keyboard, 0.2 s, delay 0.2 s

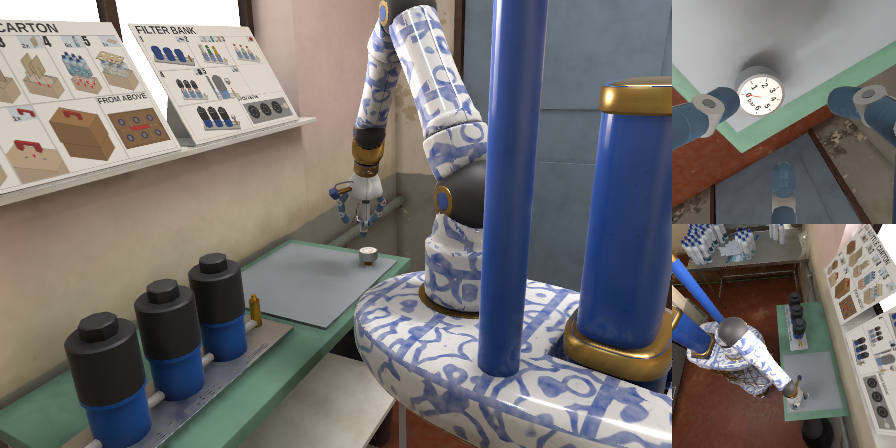R 43 412 1199, -10 96 28, -6 -28 96, 64, tips 0 -40 147, 35 20 147, -35 20 146. Base. Camera 541, -2 32 95, 100 5 0

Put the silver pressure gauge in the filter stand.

> d3 f14 w4 k5 q1 l2
